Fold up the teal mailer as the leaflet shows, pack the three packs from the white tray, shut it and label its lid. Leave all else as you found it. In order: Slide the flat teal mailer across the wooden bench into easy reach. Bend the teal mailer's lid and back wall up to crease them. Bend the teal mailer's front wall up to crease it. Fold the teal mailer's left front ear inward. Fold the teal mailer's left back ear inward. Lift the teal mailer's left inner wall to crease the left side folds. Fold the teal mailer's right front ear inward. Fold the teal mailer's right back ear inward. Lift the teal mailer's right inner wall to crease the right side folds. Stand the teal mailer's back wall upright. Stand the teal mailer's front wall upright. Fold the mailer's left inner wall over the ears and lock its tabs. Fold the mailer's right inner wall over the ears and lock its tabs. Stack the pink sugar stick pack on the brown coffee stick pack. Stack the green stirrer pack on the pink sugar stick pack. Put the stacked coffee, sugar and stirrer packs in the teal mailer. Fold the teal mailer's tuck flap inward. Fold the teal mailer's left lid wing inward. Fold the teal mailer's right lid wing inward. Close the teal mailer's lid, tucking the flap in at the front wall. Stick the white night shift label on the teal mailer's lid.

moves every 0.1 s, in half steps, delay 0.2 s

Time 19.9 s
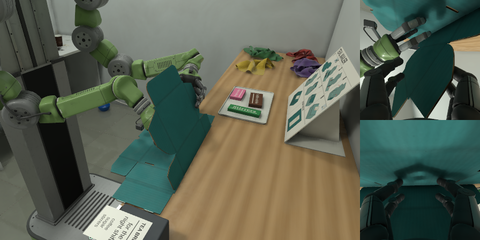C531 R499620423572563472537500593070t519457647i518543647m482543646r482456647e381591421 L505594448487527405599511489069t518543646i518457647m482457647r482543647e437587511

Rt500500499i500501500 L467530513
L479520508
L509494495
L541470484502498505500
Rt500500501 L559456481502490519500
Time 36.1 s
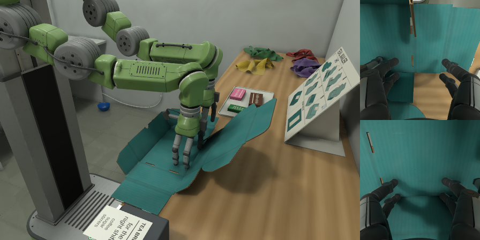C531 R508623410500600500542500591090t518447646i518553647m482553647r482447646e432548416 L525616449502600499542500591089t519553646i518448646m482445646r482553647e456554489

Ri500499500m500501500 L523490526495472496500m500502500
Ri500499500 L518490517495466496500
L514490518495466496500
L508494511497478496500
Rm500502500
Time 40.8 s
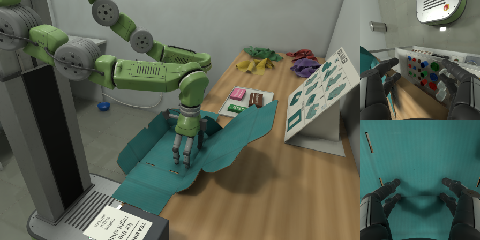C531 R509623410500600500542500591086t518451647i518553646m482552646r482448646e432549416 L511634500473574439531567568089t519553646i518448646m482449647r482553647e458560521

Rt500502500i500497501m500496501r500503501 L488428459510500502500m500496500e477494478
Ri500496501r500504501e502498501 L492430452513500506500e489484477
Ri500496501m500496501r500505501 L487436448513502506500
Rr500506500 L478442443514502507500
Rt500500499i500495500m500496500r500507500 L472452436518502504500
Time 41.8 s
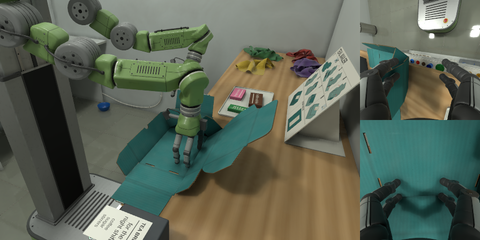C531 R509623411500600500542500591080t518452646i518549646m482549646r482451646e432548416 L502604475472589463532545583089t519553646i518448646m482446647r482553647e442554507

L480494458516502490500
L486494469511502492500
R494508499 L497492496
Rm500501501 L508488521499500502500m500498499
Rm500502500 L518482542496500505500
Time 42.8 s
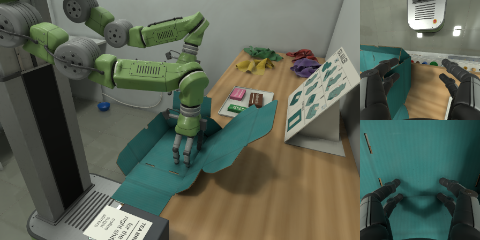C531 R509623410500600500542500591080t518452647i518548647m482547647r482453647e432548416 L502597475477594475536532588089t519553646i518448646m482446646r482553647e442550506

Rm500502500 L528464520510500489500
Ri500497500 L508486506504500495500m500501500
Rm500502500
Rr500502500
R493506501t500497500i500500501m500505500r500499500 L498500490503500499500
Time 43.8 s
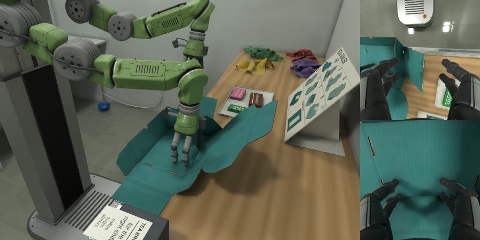C531 R507619411500600500542500591087t518447647i518551648m482555647r482449648e428549416 L510586471490599489540515591089t519553646i518448646m482447646r482553647e445543501

R436452439 L474508386512500488500
R428468422 L469524393505500494500
R427474415 L463538399
R425478414 L459554413
R422478417 L458566430498500499500
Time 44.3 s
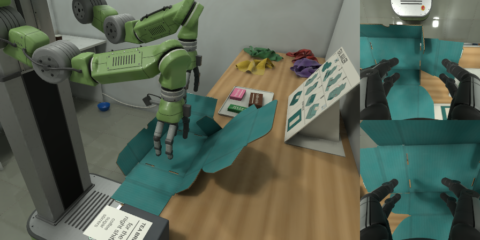C531 R494606399501600500540500592090t518447647i518553647m482554647r482447647e418550413 L505587444500600501540500592089t519553646i518448646m482447646r482553647e446543489

R413482431 L459584465
R405486449 L459600498
R396492482 L458608518
R391498511 L462602520
R388504527 L475572515
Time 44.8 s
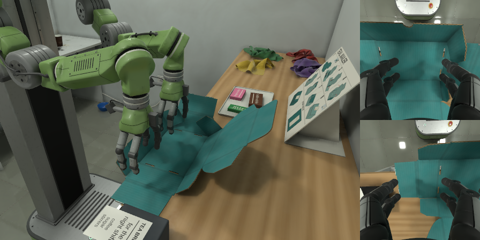C531 R470601379501600500540500592090t518447647i518553647m482554647r482447647e398553411 L494610430500600501540499592089t519553646i518448646m482447646r482553647e440553487

R390510528 L489538508
R409530524495500506500 L496518503
R432552517490500513500e451526525 L496514503e499494502
R466570511487500518500e483530508 L497510501e499492502
R496574503487498518500e509522495 Lr500499500
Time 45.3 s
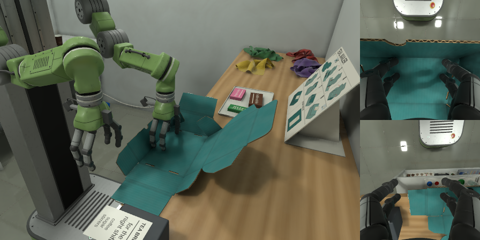C531 R446604384500600498540502592090t518447647i518553647m482554647r482447647e379555420 L489623432500600500540500592089t519553646i518448646m482447646r482553647e438557489

R520560494490498513500e527514489 Li500499501
R535536487e536510484 Li500498501r500498500
R549508481501500498500e543506483 Le500502500
R560488480506502492500
R569476486511502485500
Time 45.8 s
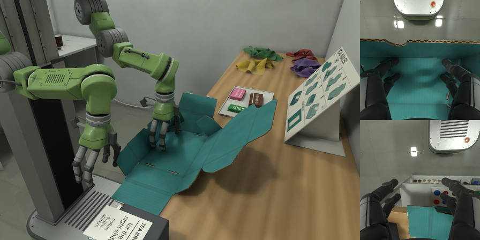C531 R445619384488599489538515591090t518447647i518553647m482554647r482447647e382561419 L489623432501600499540500592088t519553646i518448646m482447646r482554646e438556489

R568474496515502483500 Li500497501m500500501r500498501
R566476515511500485500 Lr500497501
R563482531509500491500
R562500538 Li500497500
R560516537 L496510505
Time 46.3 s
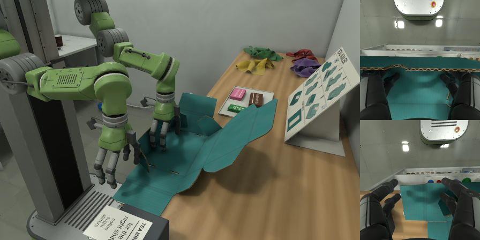C531 R464614383499600499540502592090t518447647i518553647m482552647r482447647e395559414 L490623431500600499540501592088t519553646i518448647m482447647r482554646e438556489

R552520544 Li500496500
R538516551i500505500 Lm500500499
R519512549
R501512545i500504500 Li500496499
R491512533i500504499 Lr500497501
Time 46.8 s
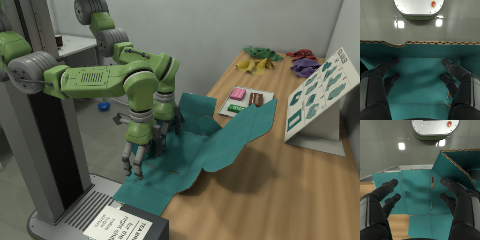C531 R476617393499600500540500592088t518447647i518551647m482553647r482447647e403558414 L490623432501600499540501592089t519553646i518448647m482446647r482553646e438556489

R489508519
R493496486
R496482456 Lm500500501
R484478440
R466482440i500499500
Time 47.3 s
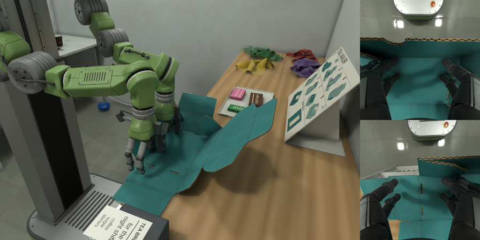C531 R476619399500600500540500592091t518447647i518554646m482553647r482447647e401559415 L490623432501600500540500592090t519553646i518447646m482447646r482553646e438556489

R440482450i500498501 Lr500498501
R427480457498504499500 L495508502i500498500
R453486458500518500500i500498500 L495496502
R496492456499534502500i500499500 L500484500
R529498456499544502500 L532484488i500499500r500499500
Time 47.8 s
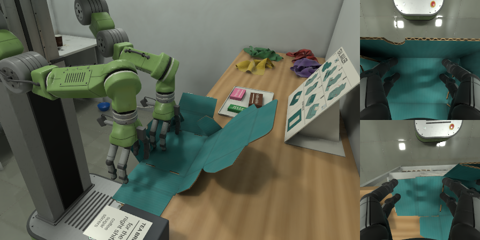C531 R465614385500600500541500591091t518447647i518554647m482553647r482447647e394558414 L490623432501600499540500592090t519553646i518446646m482447647r482553647e438556489

R545502459499548502500 L561492478i500502500r500501499
R551504462500548500500 L575498471r500502499
R550502464498548499500 L578498470
R543498465495548496500 L575498471
R538494467493548490500 L567498474
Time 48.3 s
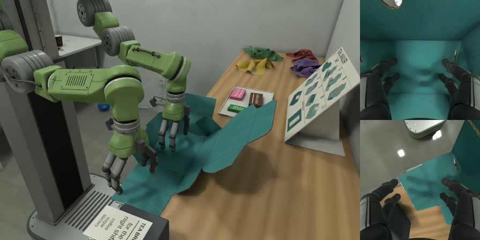C531 R471614373499600501572500570090t518447647i518553647m482553647r482447647e403555408 L500621428500600500540500592091t519553646i518446646m482447647r482552647e446552482

R533490467493548488500 L543502485
R530488468493546488500 L515508496
R530488470492546489500 L498514504
R533494471492542489500 L496514503
R545510475493526492500
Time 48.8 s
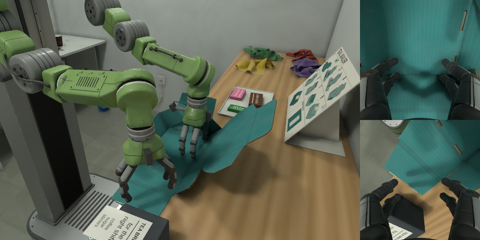C531 R483613363506600495596496529090t518447647i518553647m482553647r482447647e411552403 L514623422500600500540500592090t519553646i518446646m482447647r482553646e458546474

R555530477497508496500
R557534482498488499500
R550526488498472499500
R540514499498460499500 Lr500499501
R531504505501452498500 Lm500500499
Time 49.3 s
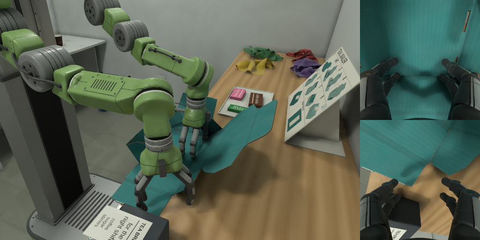C531 R496618356509599490598493519090t518447647i518553647m482553647r482447647e423549398 L514623422501600499540501592090t519553646i518446646m482447647r482554646e458546474

R516496512501454498500
R499490517500464500500 Li500501501
R474480528500480500500 Lm500500501
R457472535 Lm500500501
R449478547e447530533 Le503498499
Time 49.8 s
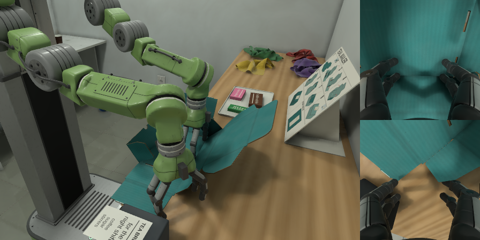C531 R501618358512599494586492550090t518447647i518553647m482553647r482447647e425548397 L514623422501600500540500592090t519553646i518447646m482447646r482554647e458546474

R453484553499496502500 Lr500498500
R472488546496486503500
R489492537496474503500 Lr500497500
R501496527496466503500
R506498520496464503500i500501500
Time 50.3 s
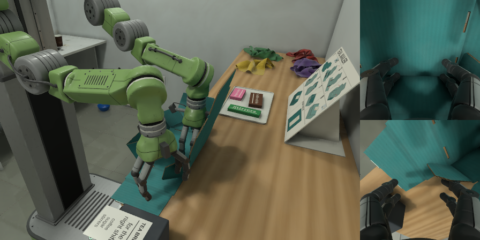C531 R490612369513599494581493558090t518447647i518552647m482553647r482447647e412554405 L514623422500600499540500592090t519553646i518447647m482447647r482554646e458545474

R507500519496464505500 Lr500497501
R509500518497466505500 Lm500501500
R506500511498478504500
R502500505
Ri500502499
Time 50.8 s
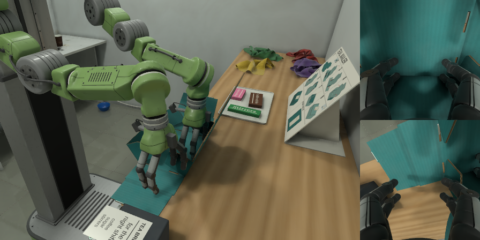C531 R492612374512599495561497579090t518447647i518552647m482553647r482447647e413554406 L514623422500600499540500592090t519553646i518447647m482446647r482553646e458545474

hold
hold
hold
Li500502500
R502500501i500501500
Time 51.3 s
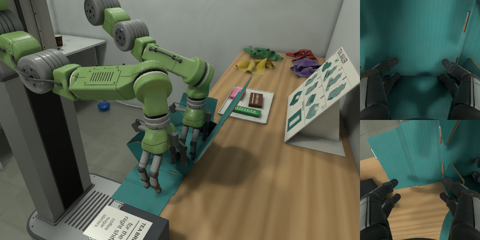C531 R492612374511599495559497581090t518447647i518553646m482553647r482447647e414554406 L514623422500600500540500592090t519553646i518447647m482447647r482553647e458545474

hold
hold
R499500502
hold
R502504505501492503500i500500501
R507512514501478507500 Lr500496500
